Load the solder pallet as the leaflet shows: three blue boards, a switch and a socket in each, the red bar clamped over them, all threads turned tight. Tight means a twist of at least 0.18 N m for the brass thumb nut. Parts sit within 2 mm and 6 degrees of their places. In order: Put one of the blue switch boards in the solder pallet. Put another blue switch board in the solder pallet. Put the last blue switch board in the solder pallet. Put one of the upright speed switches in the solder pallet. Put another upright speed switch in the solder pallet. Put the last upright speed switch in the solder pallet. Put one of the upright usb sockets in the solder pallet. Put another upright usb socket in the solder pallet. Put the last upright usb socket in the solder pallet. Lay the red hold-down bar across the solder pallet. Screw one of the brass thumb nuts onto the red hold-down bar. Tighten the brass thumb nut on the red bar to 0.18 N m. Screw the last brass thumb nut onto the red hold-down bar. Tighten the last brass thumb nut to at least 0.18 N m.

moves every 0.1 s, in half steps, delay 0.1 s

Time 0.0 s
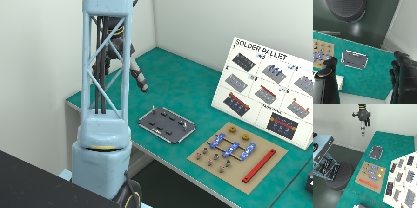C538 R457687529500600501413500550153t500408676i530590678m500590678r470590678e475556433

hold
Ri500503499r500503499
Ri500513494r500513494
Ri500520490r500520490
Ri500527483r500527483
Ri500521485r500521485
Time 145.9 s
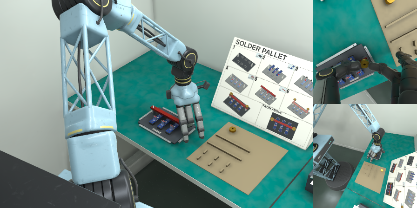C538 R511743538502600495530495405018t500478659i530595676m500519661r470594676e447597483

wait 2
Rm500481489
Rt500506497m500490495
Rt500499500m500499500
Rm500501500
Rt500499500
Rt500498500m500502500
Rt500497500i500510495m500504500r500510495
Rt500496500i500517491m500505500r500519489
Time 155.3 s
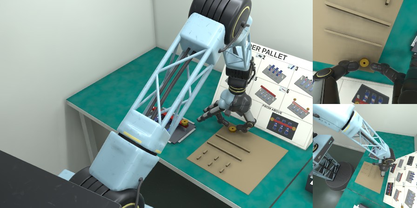C538 R556752536497600502413496550028t500473658i530624657m500524660r470625657e530600460

hold
hold
hold
hold
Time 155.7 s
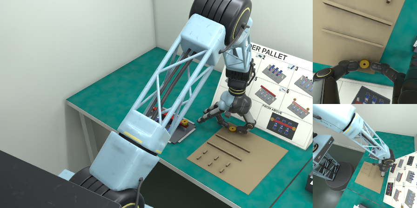C538 R556753536497600502413496550028t500473658i530624657m500524660r470625657e530601460

Rt500501500m500499500
Rt500505500m500496500
Rm500495500
Rt500505500m500495500
Rm500495500
Rt500503500m500495500
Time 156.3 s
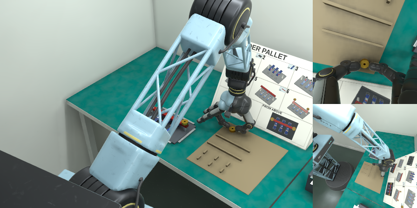C538 R556753536497600502413496550019t500478658i530624657m500519660r470625657e530601460

Rt500500499i500499501m500497499r500498501
Rt500501498i500495504m500496497r500494505
Ri500493506r500493506
Rt500503498i500493506m500495498r500492506
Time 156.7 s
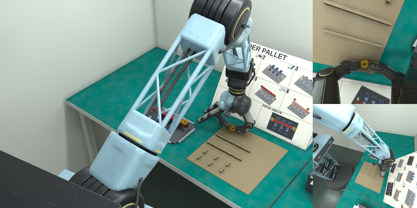C538 R556753536497600502413496550018t500477658i530621660m500519660r470621660e530601460

Ri500492506r500492506
Ri500494504r500492506
Rr500492505
Ri500495503r500493504
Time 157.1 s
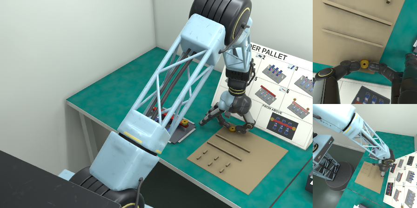C538 R556753536497600502413496550018t500477658i530613666m500518660r470613666e530601460

Ri500494504
R500496500
R500490500
R500480500
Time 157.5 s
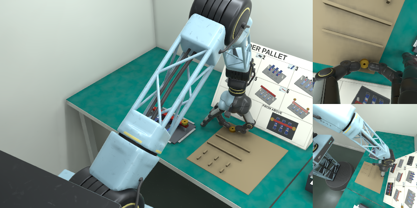C538 R556753536497600502413496550018t500477658i530607670m500518660r470606670e530600460

R494464504498492500500
R475438510498476500500
R448428522500452500500
R413442535500422500500
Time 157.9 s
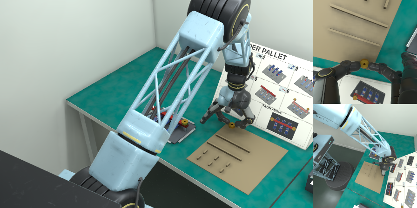C538 R555746537497600501410497544018t500477658i530606671m500518660r470606670e529597458

R388470545500398500500
R374490552500386502500
R372498552500384502500e483518533
R372500552500384502500
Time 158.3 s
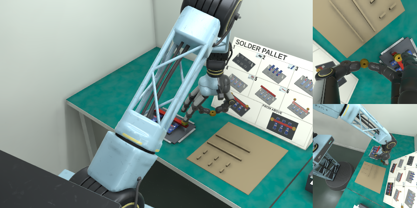C538 R531738546497600499404497471018t500477658i530606671m500518660r470606670e524595460

R369500554500384502500
R369500554500384502500
R372500552500384502500
R370502552502384502500
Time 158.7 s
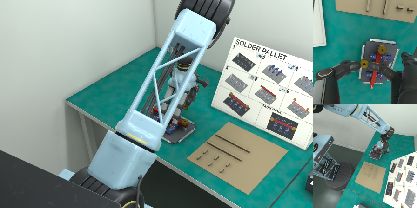C538 R509738556498600496446496416018t500477658i530606671m500518660r470606670e521599467

R382502549502394502500
R403504539502412502500
R434506527500438500500
R465510513500468500500e495524516
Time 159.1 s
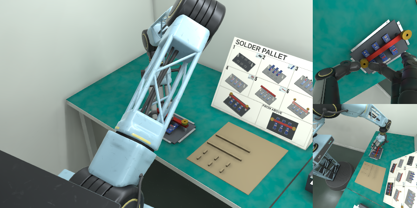C538 R485738565500600496517496402018t500477658i530606671m500518660r470606670e517608476

R488508505502490500500e504514506
hold
hold
R500500500
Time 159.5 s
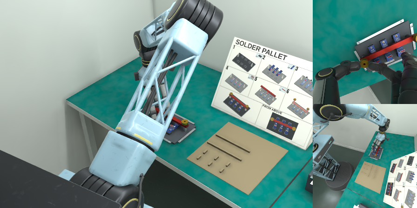C538 R481740567501600496531496405018t500477658i530606671m500518660r470606670e516611478

hold
hold
R498502500
R496506500
R496508498
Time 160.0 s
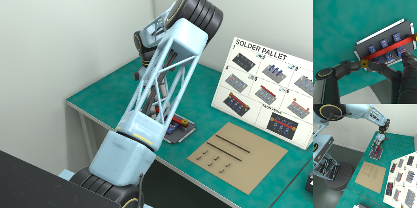C538 R481740567501600496531496405018t500477658i530606671m500518660r470606670e516611478

R498506498
R498506500
R500510500
hold
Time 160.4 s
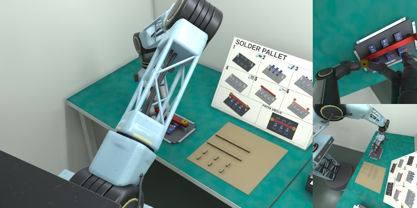C538 R480742567501600496531496405018t500477658i530606671m500518660r470606670e516611478

R500498500t500502500i500499500m500494497r500499501
hold
hold
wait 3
R500498500498522500500t500503499m500493496
